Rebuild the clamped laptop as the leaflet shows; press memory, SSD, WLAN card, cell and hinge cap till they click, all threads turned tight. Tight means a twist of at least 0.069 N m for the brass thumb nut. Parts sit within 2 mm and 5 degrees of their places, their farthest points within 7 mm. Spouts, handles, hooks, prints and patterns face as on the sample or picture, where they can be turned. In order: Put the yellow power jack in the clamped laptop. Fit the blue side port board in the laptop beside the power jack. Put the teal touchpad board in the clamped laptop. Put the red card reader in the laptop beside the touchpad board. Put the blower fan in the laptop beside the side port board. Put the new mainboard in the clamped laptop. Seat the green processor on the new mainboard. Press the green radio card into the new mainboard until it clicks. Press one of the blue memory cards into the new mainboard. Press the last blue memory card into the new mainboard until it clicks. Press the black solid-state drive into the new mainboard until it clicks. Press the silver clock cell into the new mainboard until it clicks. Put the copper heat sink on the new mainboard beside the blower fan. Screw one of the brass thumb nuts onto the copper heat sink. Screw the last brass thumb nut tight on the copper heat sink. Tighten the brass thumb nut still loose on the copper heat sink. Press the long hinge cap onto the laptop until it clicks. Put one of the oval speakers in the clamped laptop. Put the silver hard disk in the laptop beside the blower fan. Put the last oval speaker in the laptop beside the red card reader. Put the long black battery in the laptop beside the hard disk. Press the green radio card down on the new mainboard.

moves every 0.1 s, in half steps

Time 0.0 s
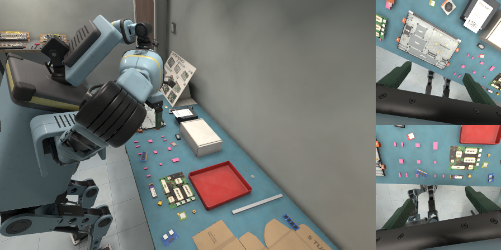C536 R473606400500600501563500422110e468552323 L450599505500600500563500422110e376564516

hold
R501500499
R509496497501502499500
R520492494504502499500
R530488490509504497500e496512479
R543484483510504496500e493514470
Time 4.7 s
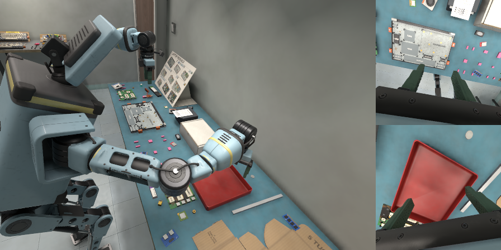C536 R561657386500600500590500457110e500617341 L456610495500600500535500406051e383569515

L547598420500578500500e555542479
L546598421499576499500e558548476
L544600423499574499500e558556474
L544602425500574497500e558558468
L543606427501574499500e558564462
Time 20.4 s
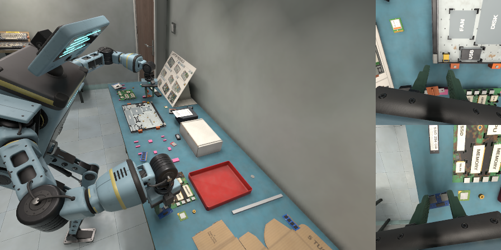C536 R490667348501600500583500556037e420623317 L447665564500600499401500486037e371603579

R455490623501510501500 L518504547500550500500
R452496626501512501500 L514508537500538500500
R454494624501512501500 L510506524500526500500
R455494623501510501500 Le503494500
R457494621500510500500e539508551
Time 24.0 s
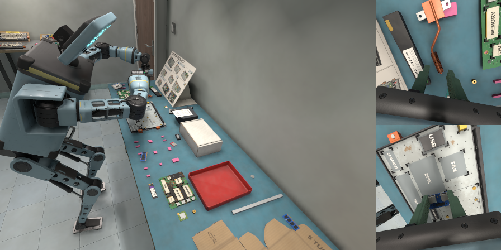C536 R435666526501600500594499533037e448621450 L430666616500600499400500499037e353603610

B511531528
B510527524
B508522521
B506517516
B504511510
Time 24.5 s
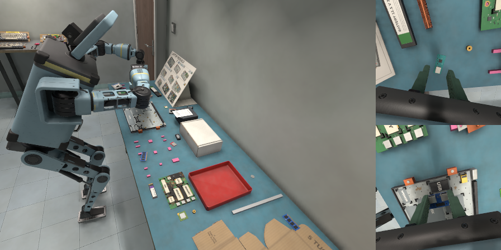C536 R429666549501600500591499541037e449621474 L416667638500600499400500491037e340603625

hold
hold
hold
hold
hold
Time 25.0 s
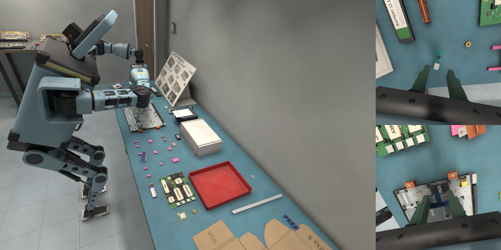C536 R429666550501600501591499541037e449621476 L415666639500600499400500490037e339603626

L501506499
L503510494
L503512492500502500500
L501512493
L501512493501502499500
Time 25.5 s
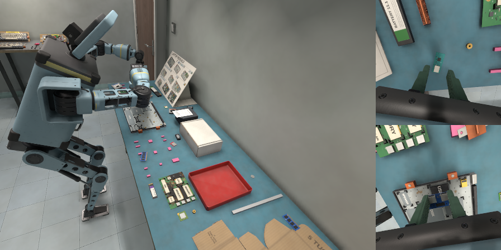C536 R429666550501600500591499541037e449621476 L415669638500600499400500491037e340604626

L503512494
hold
L501502499
hold
hold
R501510501 L499510501
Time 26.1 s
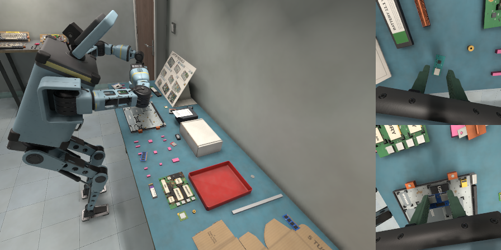C536 R429666550501600500591499541037e449621476 L416670638501600500400501491037e340604627

R503520503 L499520501501500501500
R501526504499500501500 L500532503
R501524504 L500538503
R500516503 L500534503
L500526500
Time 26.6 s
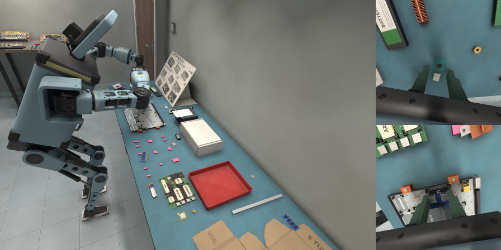C536 R429671551500600500591500541037e448624476 L416678638500600500400500491037e341607626

L500516500
L500512500
hold
L497510500499500501463
hold
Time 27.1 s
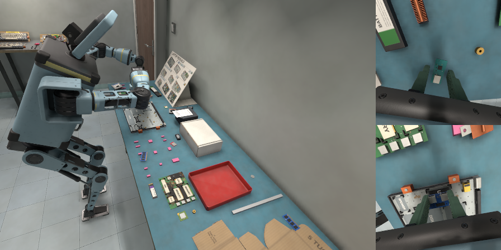C536 R429671551500600500591500541037e448624476 L416680638500600500400500492032e341608626

hold
L497510500
hold
R501500501
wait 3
R500508503
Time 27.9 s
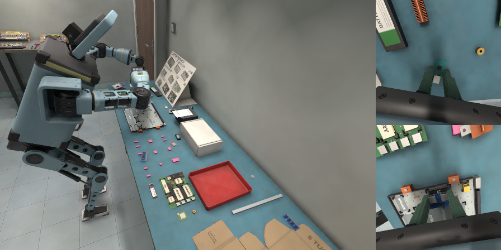C536 R429671551500600500591500541037e448624476 L416680638500600500400500492021e341608626

R500514503
R501520504
R501522504
R501518504
R500512503
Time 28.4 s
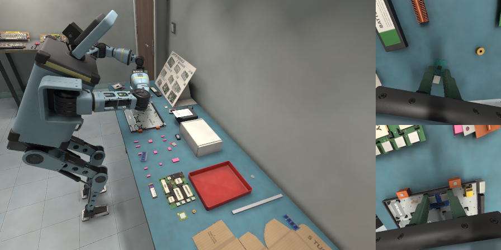C536 R429675552501600500591500541037e447626477 L416680638500600500400500492021e341608626

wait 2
R500504503
R500500503499502501510
hold
R500500500500500500500
hold
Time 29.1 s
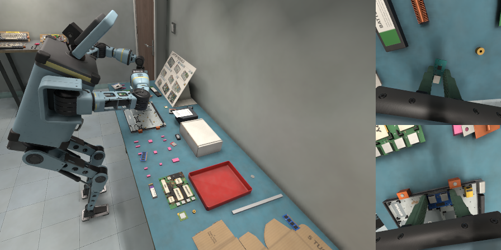C536 R429675552500600500591500541047e447626477 L416680638500600500400500491021e341608626

hold
R501496501 L497506500
R501488501 L496498499
R503474497 L497484491
R506460492 L502466479
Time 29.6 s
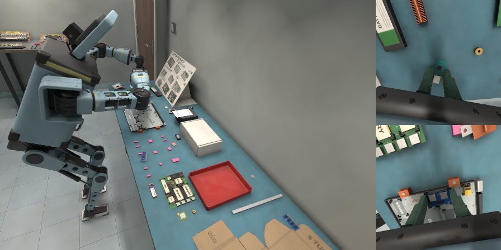C536 R429673552500600500591500541047e448625477 L416678638500600500400500491021e341608627

R519454473500498500500 L507454453500498500500e497478500
R531456452500494500491 L510452428500494500500e504474499
R547466425500492500500 L515462401500492500500e507478499
R561478406500490500500 L518472384500492500500
R570490392499490501500e546496393 L516488374499492501500
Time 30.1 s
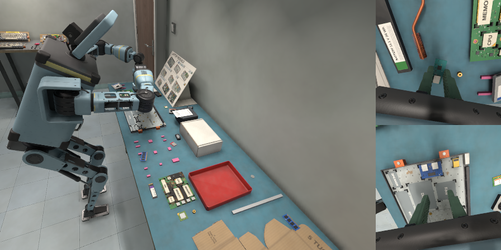C536 R439663536501600500589499546038e457622462 L418668616500600501401500486021e343602626

R571492390499488501500e539494386 L518494370499492501500
R573496389499488499500e529496384 L516498369500490500500
R571500387499488499500e519500383 L518498370499490499500
R571502387499490501500e509500384 L518498370499490499500
R573506389499490501500e501500387 L516502371497490500500
